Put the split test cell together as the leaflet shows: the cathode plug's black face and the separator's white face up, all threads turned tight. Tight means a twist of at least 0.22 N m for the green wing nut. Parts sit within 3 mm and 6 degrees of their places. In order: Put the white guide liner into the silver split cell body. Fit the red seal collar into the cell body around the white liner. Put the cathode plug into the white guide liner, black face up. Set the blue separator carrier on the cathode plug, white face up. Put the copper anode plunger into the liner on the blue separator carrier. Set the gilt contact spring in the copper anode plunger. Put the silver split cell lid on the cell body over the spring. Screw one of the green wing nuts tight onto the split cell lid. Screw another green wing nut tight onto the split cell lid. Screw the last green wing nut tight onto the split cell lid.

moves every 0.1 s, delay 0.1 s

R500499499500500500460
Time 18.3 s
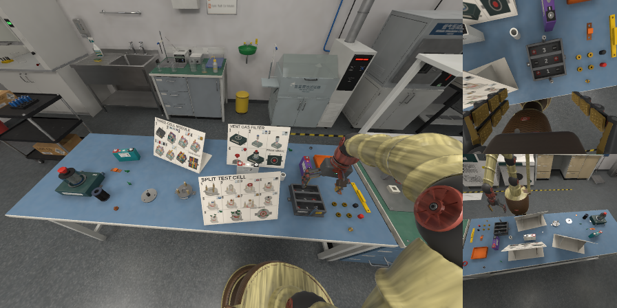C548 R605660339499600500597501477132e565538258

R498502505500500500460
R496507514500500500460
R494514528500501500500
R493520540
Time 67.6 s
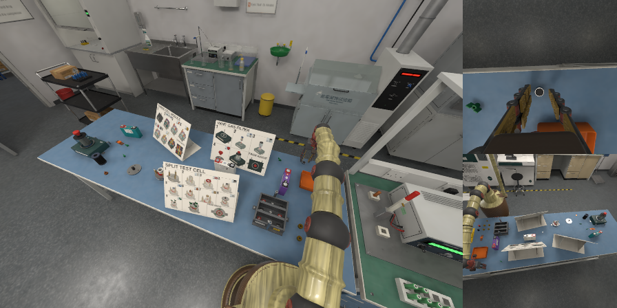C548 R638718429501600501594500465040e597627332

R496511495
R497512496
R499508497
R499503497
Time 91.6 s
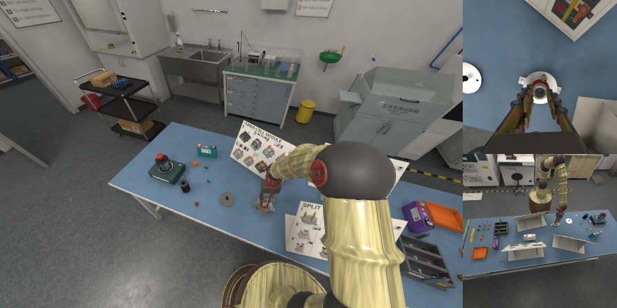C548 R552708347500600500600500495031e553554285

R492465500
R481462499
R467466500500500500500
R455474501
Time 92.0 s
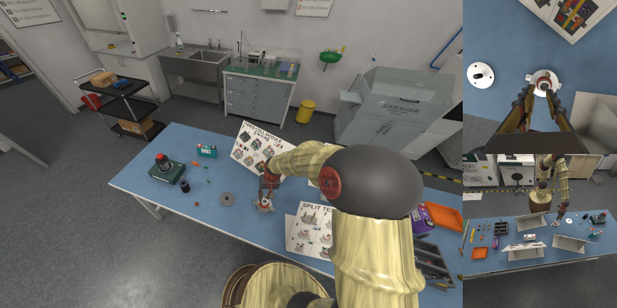C548 R547695347500600500600500495028e551549278

R447484503
R444492503
R444499502
R444503501
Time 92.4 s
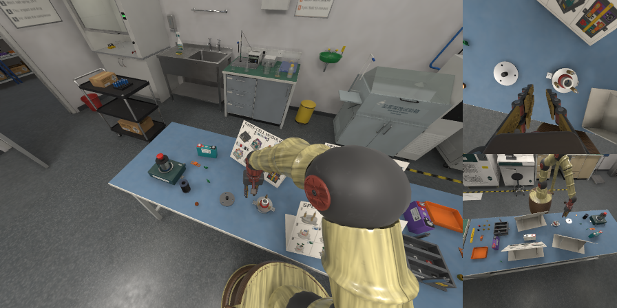C548 R526690348501600500600499495028e544547275

R444505501
R444508500
R444509501
R444510501
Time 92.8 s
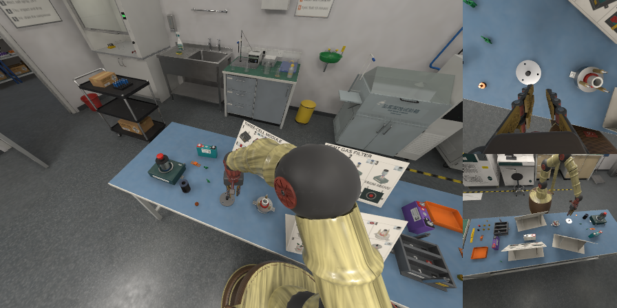C548 R504693349501600500600499495028e535550279

R444510501
R444511501
R444511501
R444513501
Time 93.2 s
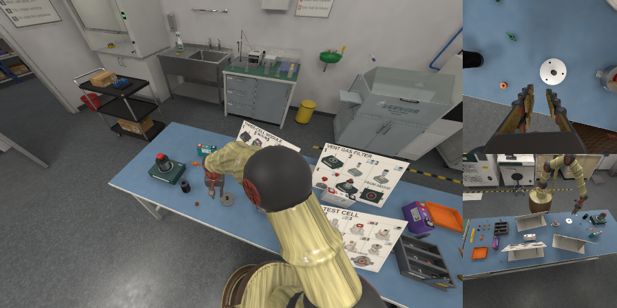C548 R481697350501600500600499495028e523555284

R446516501
R448520501
R455526501
R463529500
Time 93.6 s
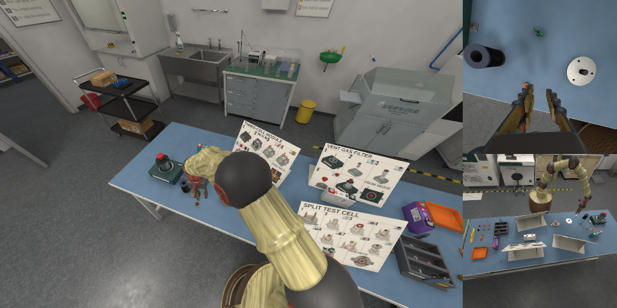C548 R460704350501600499600499495028e511564288

R478528499
R490521500
R499511499
R501503499
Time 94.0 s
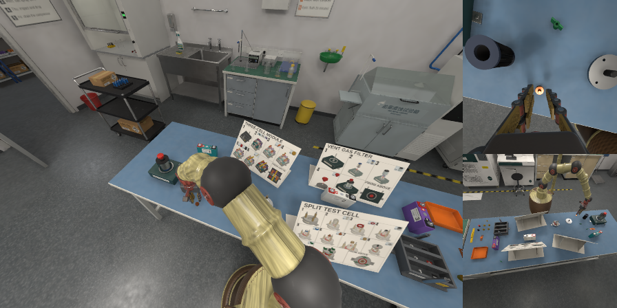C548 R452715350501600499600499495028e503572292

hold
hold
hold
R500506499
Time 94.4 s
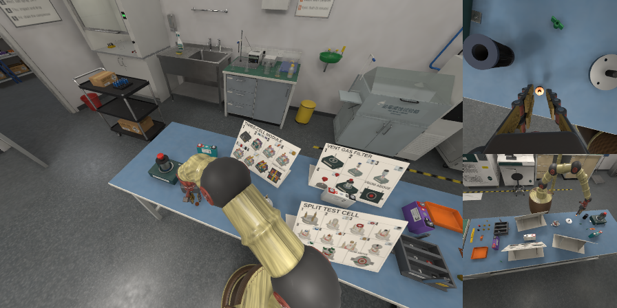C548 R452715350500600500600500495028e502573293

R500512499
R500515498
R500511499
R501506498
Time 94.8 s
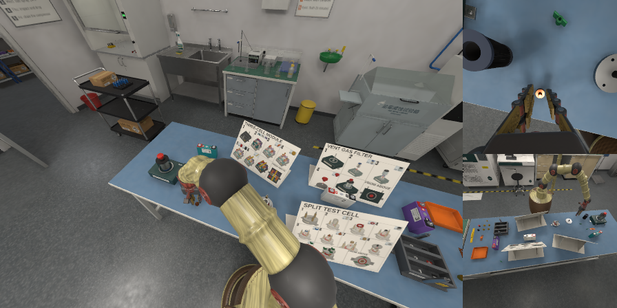C548 R451720350500600500600500495028e501576294

hold
hold
R501498499501500500479
hold
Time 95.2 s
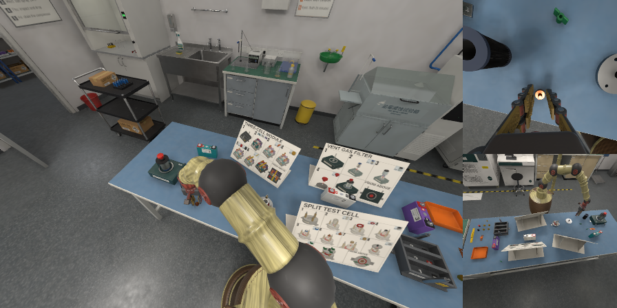C548 R452721350500600500600500495028e500577295

R500498499500500500500
hold
hold
hold
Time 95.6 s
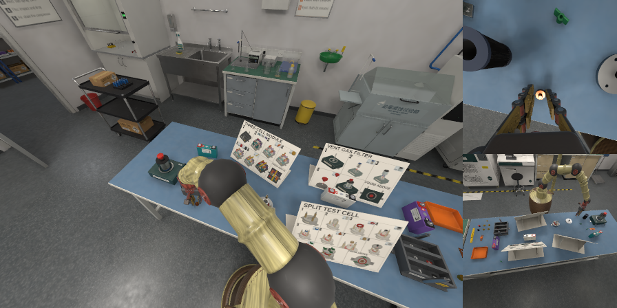C548 R451721350500600500600500495025e500577295

hold
hold
hold
hold
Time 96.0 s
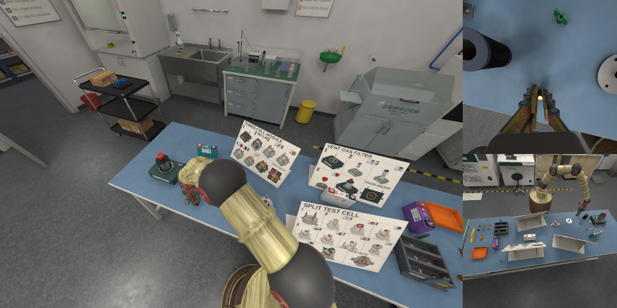C548 R451721350500600500600500495009e500577295

R501498499500500500497
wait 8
R501497498
hold
hold
hold
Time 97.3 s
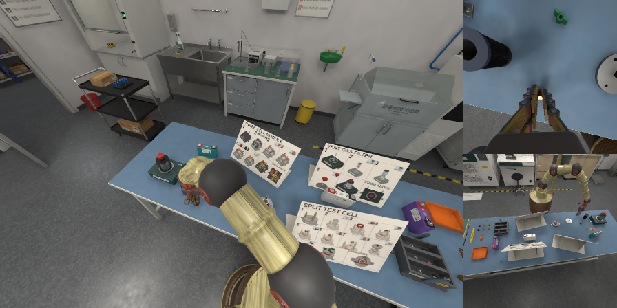C548 R452721350500600500600500495009e500577294

R504487499
R510476499
R523465499
R537463497
R548464498
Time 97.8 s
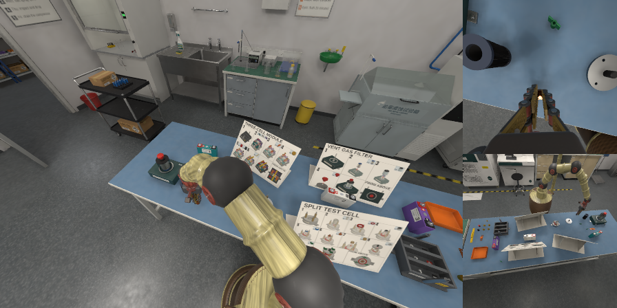C548 R456714350500600500600500495009e505571292

R554470498
R557475498
R557478498
R558479498
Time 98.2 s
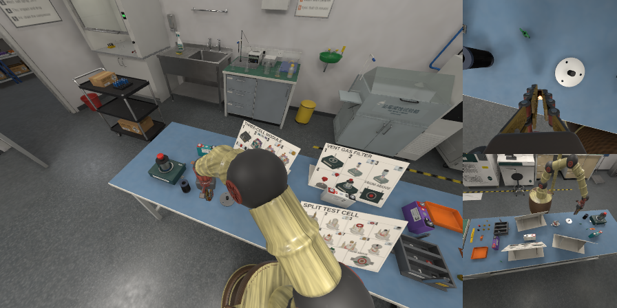C548 R475702350499600500600501495009e518560287

R559480498
R560480498
R560481497
R560482497
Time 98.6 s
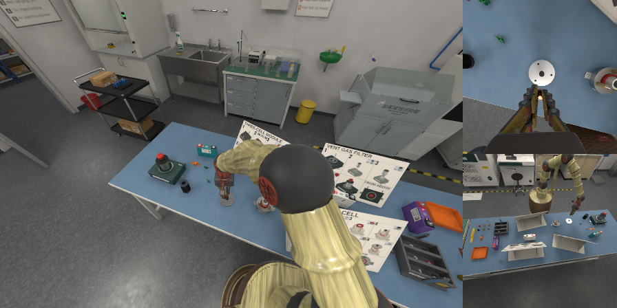C548 R498695350499600500600501495009e531552281

R560483498
R560485498
R561488497
R561495497
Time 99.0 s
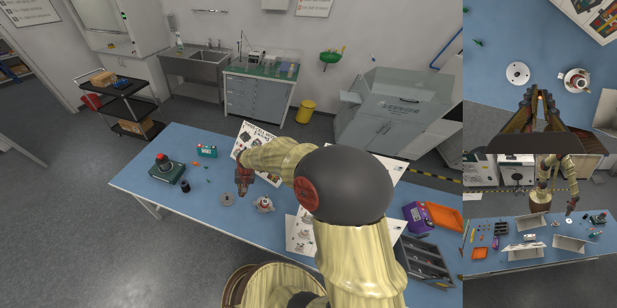C548 R521688349499600500600501495009e542547275

R560501497
R555513497
R547521498
R531525498
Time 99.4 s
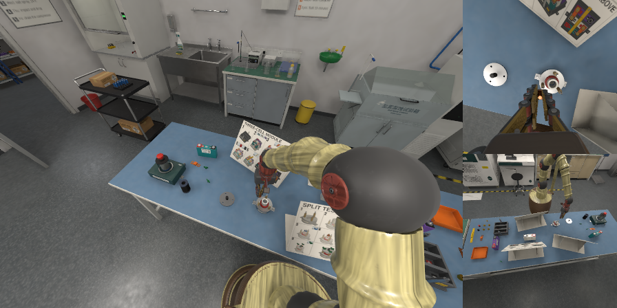C548 R544689349499600500600501495009e550546274

R516520499
R506512499
hold
hold
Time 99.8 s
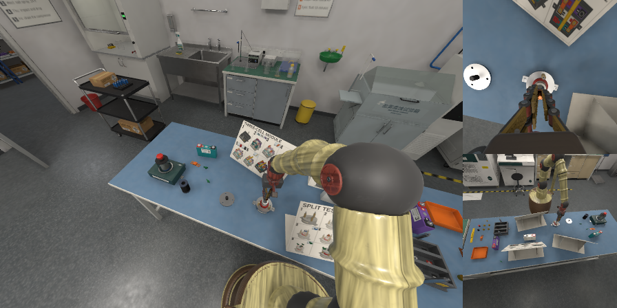C548 R552698348500600500600500495009e553549279

R501498498
hold
R501503499
R501509499
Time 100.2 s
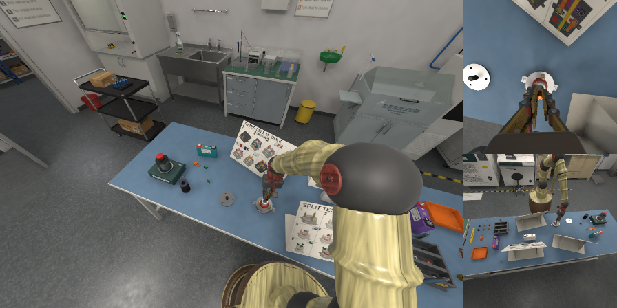C548 R552698348500600500600500495009e553549279

R500514498
R500514498
R501512499
R501510498
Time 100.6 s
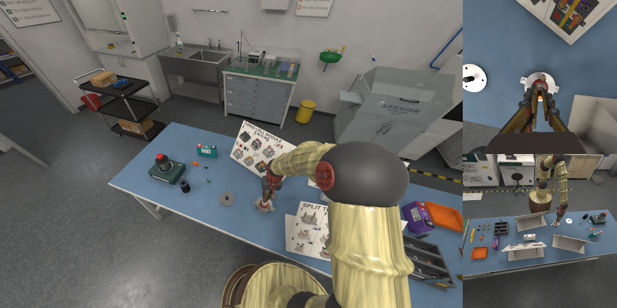C548 R552703348500600500600500495009e553552283

R501509498
R500508499
R501506499
hold
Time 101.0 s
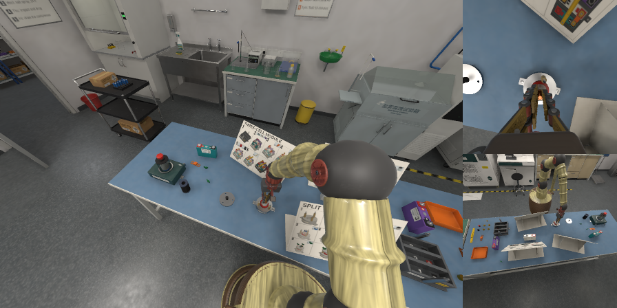C548 R552708348500600500600500495009e553554286

hold
hold
R500498499500500500508
hold
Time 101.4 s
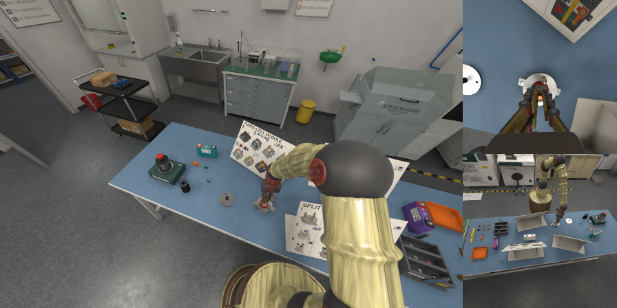C548 R552708348500600500600500495009e553554286

hold
hold
hold
hold
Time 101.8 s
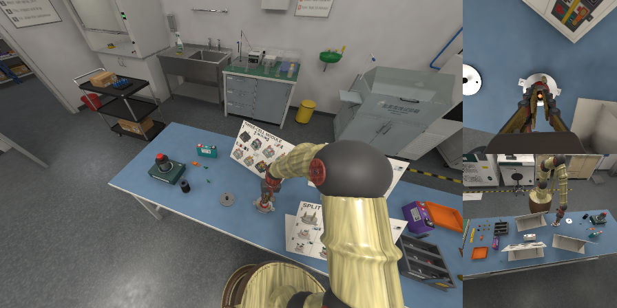C548 R552708348500600500600500495014e553554286

R501499498
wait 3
R501488499500500500519
R501475499
R502458499
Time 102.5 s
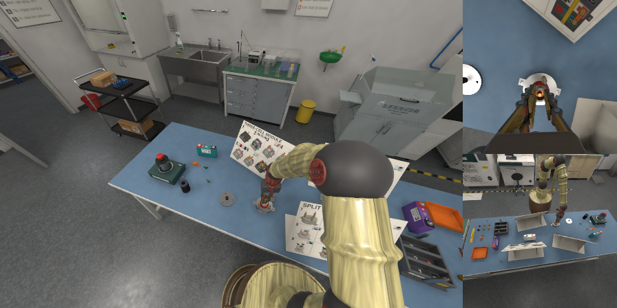C548 R552708348500600500600500495017e553554285

R504449497500499500500
R507442496500496500500
R510441494500494500500
R514442492500493500500
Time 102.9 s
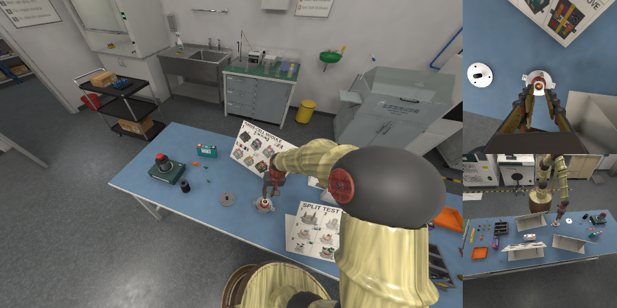C548 R554689347500600500600500497030e554545273

R518444489499492500500
R525447485499492500500
R531451482499492500500
R537458478499493500500
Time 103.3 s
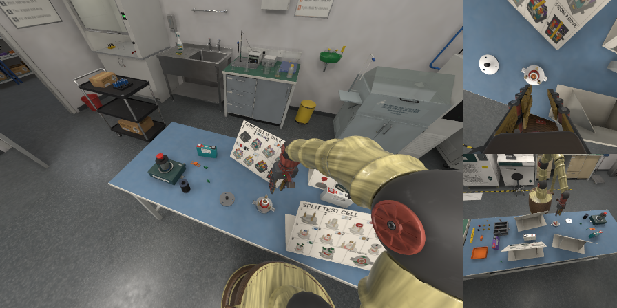C548 R560667343500600501600500508036e555538257

R542465475499493499500
R546473473499492499500
R549480471499492499500
R551486470499492499500
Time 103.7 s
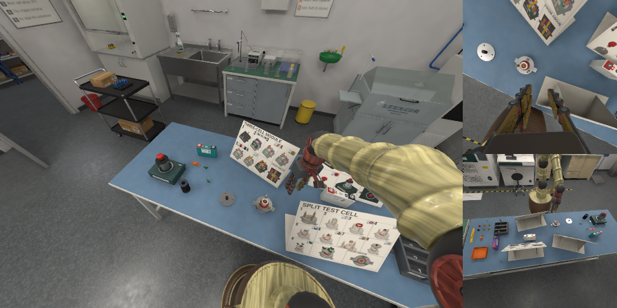C548 R576653335499600501598500518036e556535244

R552491469499492499500
R552494469499492499500
R552496468499492499500
R553498468499492499500
